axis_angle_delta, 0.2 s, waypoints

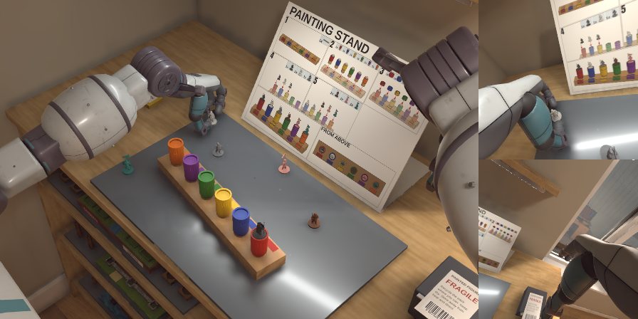R 705 -207 400, 12 1 -99, 99 -10 12, 119, tips 21 -14 152, 30 130 154, 6 130 155. L 745 440 10, 11 -17 -98, -91 -42 -3, 21, tips 24 -29 133, 25 -87 135, 9 -55 93. Camera 55 -473 997, 46 55 -70, 76 -64 0

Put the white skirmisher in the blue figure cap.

right position: 0.0 0.0 0.0; thumb: 0.0 0.0 0.0; index: 0.0 0.0 0.0; middle: 0.0 0.0 0.0
left position: 0.0 0.0 -0.3; gripper: 2.1; thumb: 0.0 0.1 0.1; index: 0.0 0.0 0.0; middle: 0.0 0.0 0.0
